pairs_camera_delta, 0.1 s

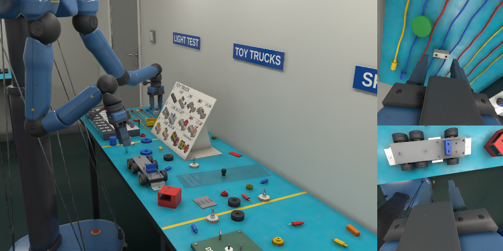R -242 61 1446, 23 93 28, 48 14 -87, 36. L -199 -121 2348, -1 95 31, -73 20 -66, 50. Base. Camera 668, 1 -95 -31

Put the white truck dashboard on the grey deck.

R: position x=+0 y=+0 z=+0 | L: position x=+0 y=+25 z=+4 rotation rx=+0.4 ry=-0.4 rz=-0.3 | base forward=+0 left=+0 turn_left=+0.0
